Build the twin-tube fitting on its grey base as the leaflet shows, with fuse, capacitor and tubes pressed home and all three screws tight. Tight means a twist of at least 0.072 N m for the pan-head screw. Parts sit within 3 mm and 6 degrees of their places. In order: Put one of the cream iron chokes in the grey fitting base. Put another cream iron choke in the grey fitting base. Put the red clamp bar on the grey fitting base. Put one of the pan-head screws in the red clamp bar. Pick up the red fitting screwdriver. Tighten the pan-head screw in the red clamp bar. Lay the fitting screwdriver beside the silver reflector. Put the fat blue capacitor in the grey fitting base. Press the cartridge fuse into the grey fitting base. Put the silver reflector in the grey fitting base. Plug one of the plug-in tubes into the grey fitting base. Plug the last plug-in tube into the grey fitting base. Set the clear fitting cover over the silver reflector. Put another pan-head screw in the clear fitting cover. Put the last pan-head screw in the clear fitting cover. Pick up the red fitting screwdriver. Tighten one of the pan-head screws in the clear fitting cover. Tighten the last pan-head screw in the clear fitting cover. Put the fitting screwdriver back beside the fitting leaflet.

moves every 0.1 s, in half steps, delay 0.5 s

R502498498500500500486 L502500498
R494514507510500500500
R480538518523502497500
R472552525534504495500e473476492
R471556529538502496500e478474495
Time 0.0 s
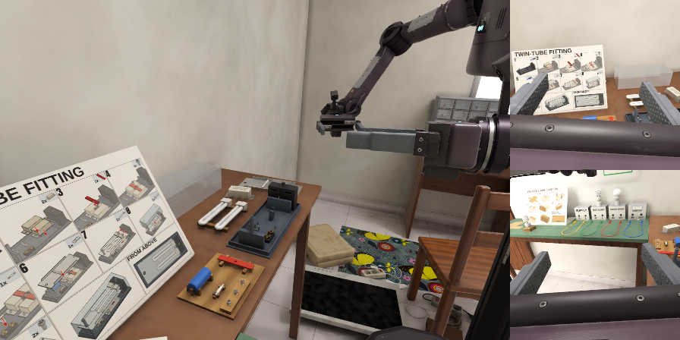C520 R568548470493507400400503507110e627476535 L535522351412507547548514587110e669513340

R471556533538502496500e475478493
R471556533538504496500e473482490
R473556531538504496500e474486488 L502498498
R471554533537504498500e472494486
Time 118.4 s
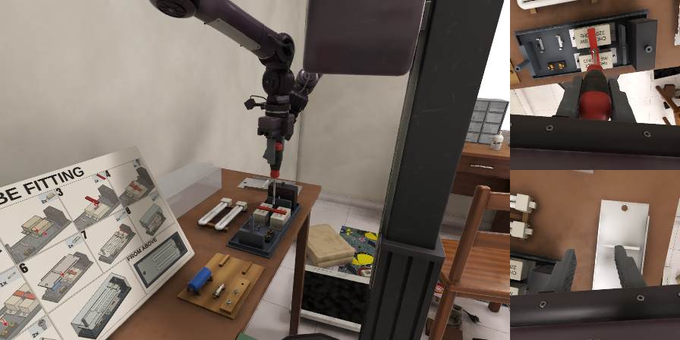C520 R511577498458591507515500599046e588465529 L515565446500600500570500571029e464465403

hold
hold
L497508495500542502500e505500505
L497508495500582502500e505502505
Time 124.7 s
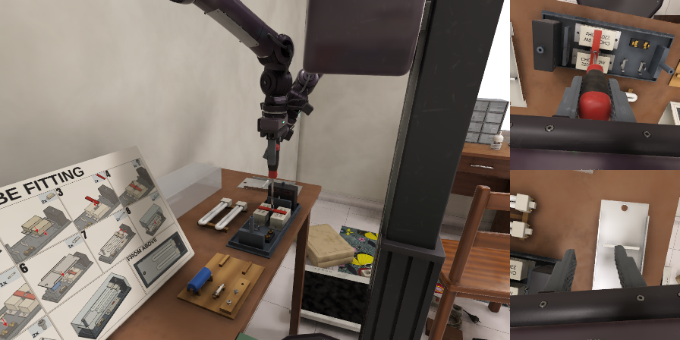C520 R511577498458591507515500599046e588465529 L514565446501600500467500406029e465460404

L503498495500402500500
L501498496500400500500
L503500496500400500500e499516496
L503500495500400500500e500510498
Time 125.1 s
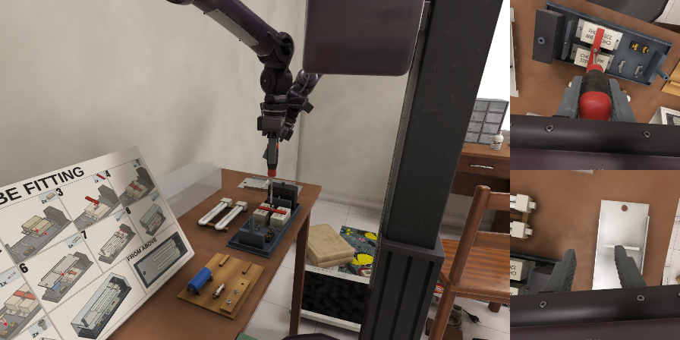C520 R511577498458591506515500599046e588465529 L514564446500600500487500401029e464461403

L503498495500400500500e502496502
L503498496500400500500
L504498499500400500500e502502502
L505500497500400500500e503498505
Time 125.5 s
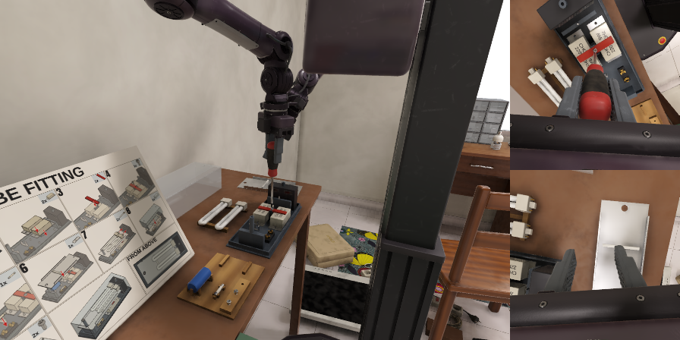C520 R511577498458591507515500599046e589465529 L514564446500600500566500425029e462468400

L503500496500400500500e503494505
L502500498500400500500e503496505
L502498498500400500500
L504498499500400500500e502500502
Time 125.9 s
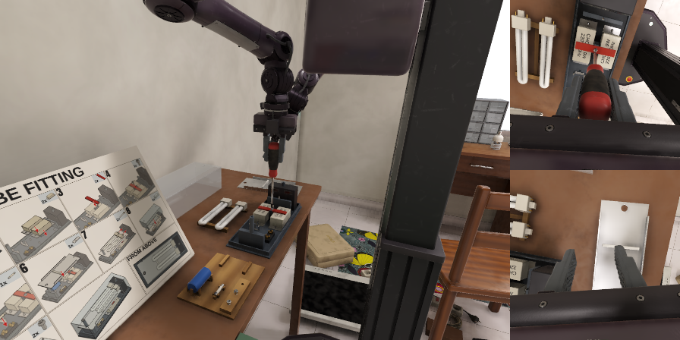C520 R511577498458591507515500599046e589465529 L514564445500600500598500483029e462469400

L502500498500406500500
L500506498500442500500
L500510498500488500500
L501508496500538500500
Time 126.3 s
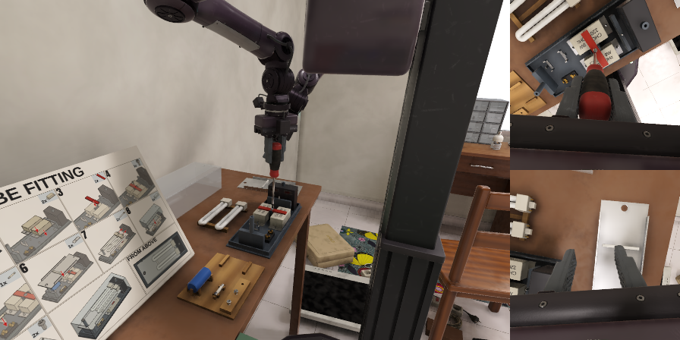C520 R511577498459591507515500599046e589465529 L515564446500600500577500564029e463469400

L501508494500578500500
L499508494500594502500
L499508494500590502500e504484509
L497508493500558500500
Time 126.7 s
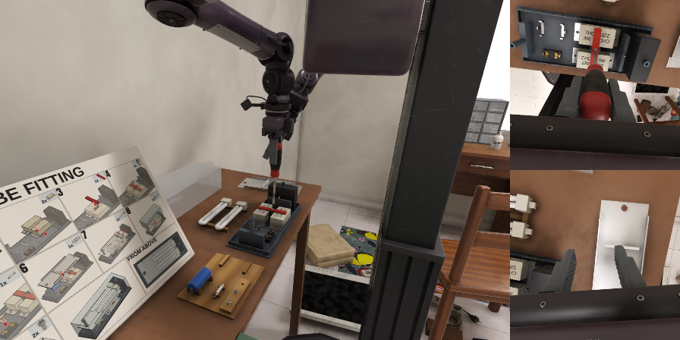C520 R511577498458591507515500599046e588465529 L515565446500600500533500594029e463470400

L497508493500522500500
hold
hold
L499508496500542502500
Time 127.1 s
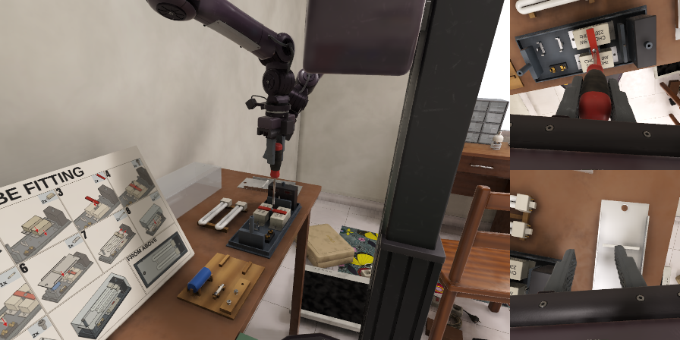C520 R511577498458591507515500599046e588465529 L515565446500600500578500563029e464466402

L497508495500582502500
L497508495500596502500e506484509
L497508495500592502500e502498502
L497508495500558502500
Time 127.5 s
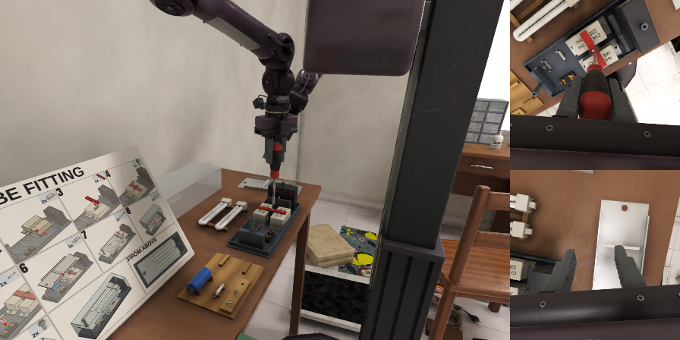C520 R511577498458591507515500599046e588465529 L515565446501600501587499549029e463465402

hold
hold
L497508493500502502500
L497508493500508502500
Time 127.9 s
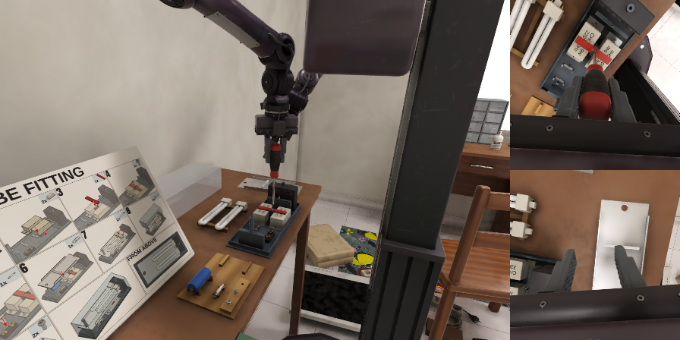C520 R511577498458591507515500599046e589465529 L515565446501600501600499503029e464462403

L497508495500542502500e505506505
L497508495500578502500e505506505
L499506496500594502500e505504505
L499504496500590500500e504504503
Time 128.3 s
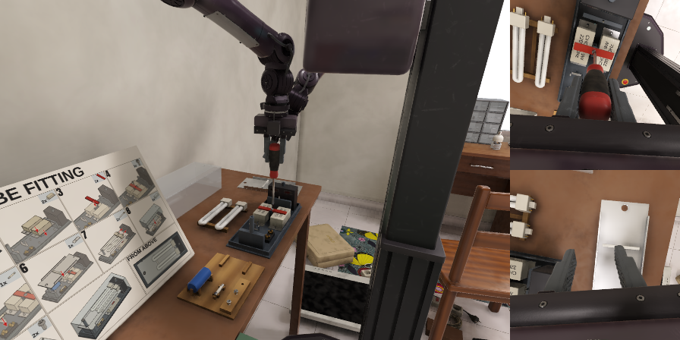C520 R511577498458591507515500599046e588464529 L515565446501600501598499478029e464461403

L499504496500556500500
L501502496500520500500
hold
hold
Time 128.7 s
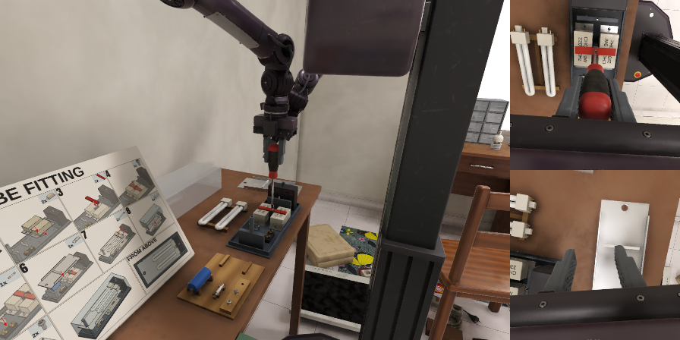C520 R511577498458591507515500599046e589465529 L514565446500600501582500442029e464462403

L500502498500542502500e504508503
L500504498500582502500e502502502
L498504498500596500500e505502505
L498504498500590500500e500502500
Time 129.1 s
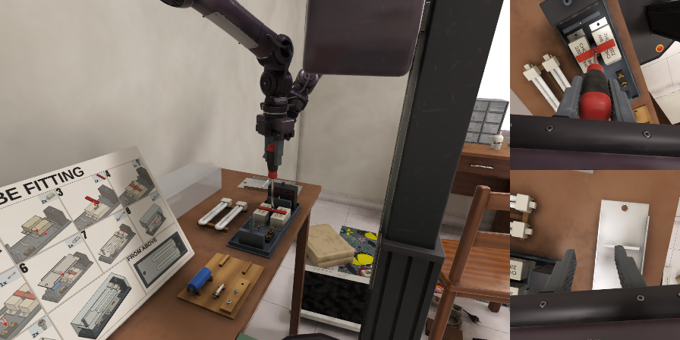C520 R511577498458591507515500599046e589465529 L514565446501600501558500419029e464461403

L500504498500556502500
L500504498500522502500
hold
hold
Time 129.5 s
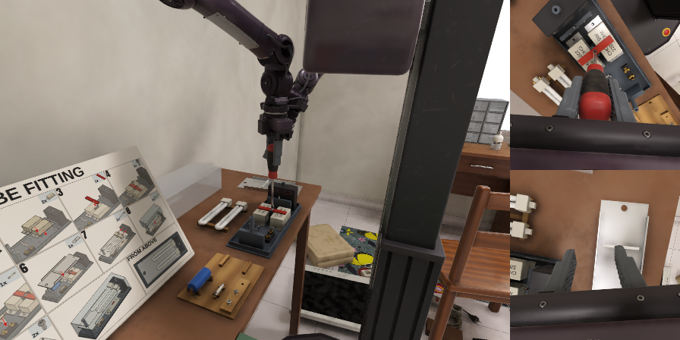C520 R511577498459591507515500599046e589465529 L514566446501600501522500403029e464462403

L499496496500494500500
L499488496500482500500
L501488496500450502500
L503494495500418502500
